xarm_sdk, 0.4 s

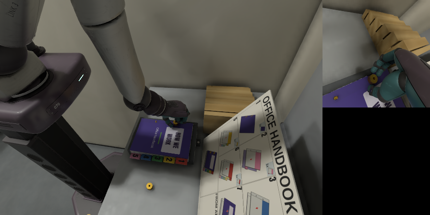R 428 132 62, 0 1 -100, 77 64 0, 26, tips 14 26 124, 23 67 125, 7 67 125, -10 41 60, -22 40 54. Base. Camera 535 -267 586, -25 64 -72, 97 22 -13
arm.set_servo_cartesian([427.9, 131.9, 62.3, 179.9, -0.3, 129.7])
arm.set_gripper_position(231)
arm.move_thumb(13.5, 26.2, 124.3)
arm.move_index(23.5, 67.3, 125.1)
arm.move_middle(6.7, 67.2, 125.5)
arm.move_ring(-9.8, 41.1, 59.6)
arm.move_little(-21.8, 40.0, 53.9)
base.move(0.0, 0.0, 0.0)

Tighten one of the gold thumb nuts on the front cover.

arm.set_servo_cartesian([427.4, 133.3, 67.7, 180.0, -0.3, 138.0])
arm.set_gripper_position(236)
arm.move_thumb(14.6, 26.1, 124.3)
arm.move_index(23.4, 67.9, 125.1)
arm.move_middle(6.6, 68.0, 125.6)
arm.move_ring(-9.5, 40.6, 65.1)
arm.move_little(-21.3, 39.1, 58.5)
